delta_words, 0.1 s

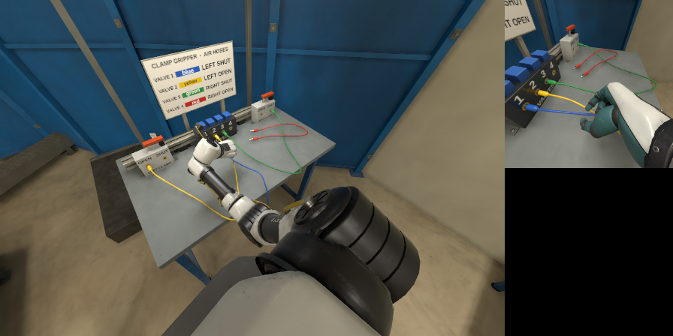R -139 586 611, -31 83 46, 83 0 55, 8, tips 15 30 124, 16 63 125, 6 44 73, -10 40 66, -21 39 59. Base. Head -48 49. Camera 688, 0 76 65, 100 0 0

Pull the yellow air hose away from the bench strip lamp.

R left 13 down 16 away 36 tipaway 1 ccw 10 tipleft 1 open 3t500498501i499502501m500500501r500500501l500500501 B500500500
